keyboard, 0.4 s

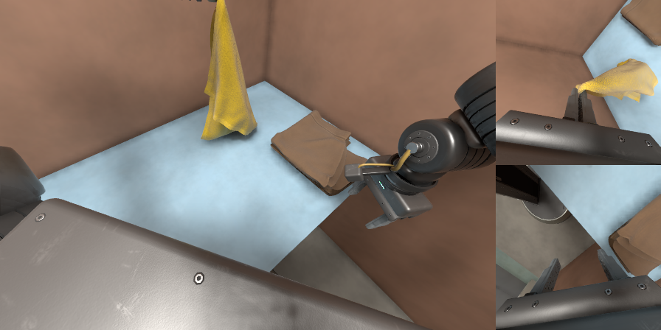R 262 386 160, 0 100 0, -15 0 99, 71. L -77 93 513, 22 64 74, -18 77 -61, 4. Base. Head 17 54. Camera 1399, 0 81 58, 100 0 0

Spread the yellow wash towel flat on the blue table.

L> r1 s1 z2
